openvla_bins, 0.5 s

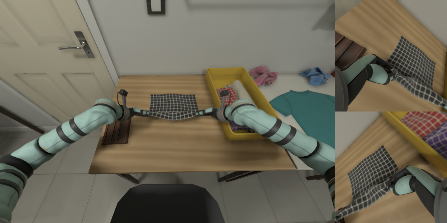R 136 10 575, -91 11 39, 39 0 92, 0, tips 12 43 101, 19 45 106, 5 47 106. L -90 9 574, 92 12 38, 39 1 -92, 0, tips 14 -42 101, 18 -47 105, 3 -39 102. Base. Head 0 46. Camera 549, 0 -59 -81

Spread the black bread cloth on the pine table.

128 168 126 121 139 124 0 128 128 128 128 128 128 128 128 128 128 167 126 120 118 132 0 128 128 128 128 128 128 128 128 128 128 128 128 128 128
